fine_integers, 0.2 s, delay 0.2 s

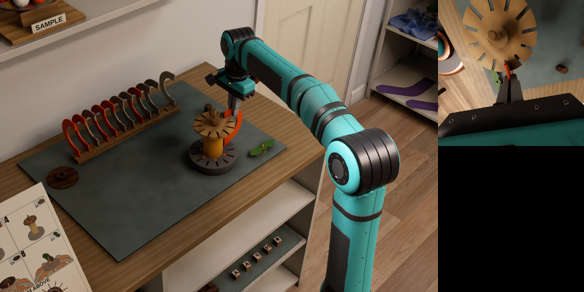R 674 -111 156, 0 3 -100, 99 12 0, 3. Base. Camera -365 741 1176, 60 -46 -65, -59 -81 3
67363,-11124,15611,-20649,-23395,-276,318,0,0,0

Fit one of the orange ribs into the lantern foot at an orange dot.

67360,-11220,15268,-20648,-23396,-276,0,-6,0,0
